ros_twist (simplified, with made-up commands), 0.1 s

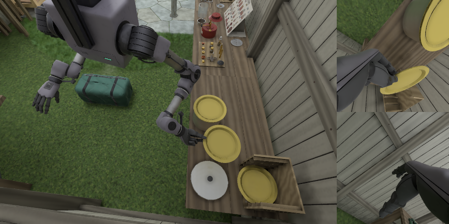R 285 -303 1094, 52 -19 -83, 84 26 47, 96, tips 15 -12 123, 26 106 124, 5 106 125, -16 106 122, -40 102 103. L 142 560 1030, -14 99 -6, 3 7 100, 0, tips 14 -39 124, 21 -51 126, 5 -52 125, -12 -43 56, -28 -40 50. Base. Camera 514 510 1867, -47 -19 -86, -35 94 -2

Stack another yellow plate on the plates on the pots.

right_twist: {linear: {x: 0.000, y: 0.000, z: 0.000}, angular: {x: 0.00, y: 0.00, z: 0.00}}
right_gripper: {position: 0.096}
right_thumb: {thumb_x: 0.000, thumb_y: 0.000, thumb_z: 0.000}
right_index: {index_x: 0.000, index_y: 0.000, index_z: 0.000}
right_middle: {middle_x: 0.000, middle_y: 0.000, middle_z: 0.000}
right_ring: {ring_x: 0.000, ring_y: 0.000, ring_z: 0.000}
right_little: {little_x: 0.000, little_y: 0.000, little_z: 0.000}
left_twist: {linear: {x: -0.198, y: -0.123, z: 0.060}, angular: {x: 0.07, y: 0.06, z: 0.36}}
left_gripper: {position: 0.000}
left_thumb: {thumb_x: 0.000, thumb_y: 0.000, thumb_z: 0.000}
left_index: {index_x: 0.000, index_y: 0.000, index_z: 0.000}
left_middle: {middle_x: 0.000, middle_y: 0.000, middle_z: 0.000}
left_ring: {ring_x: 0.000, ring_y: 0.000, ring_z: 0.000}
left_little: {little_x: 0.000, little_y: 0.000, little_z: 0.000}
cmd_vel: {linear: {x: 0.000, y: 0.000}, angular: {z: 0.00}}
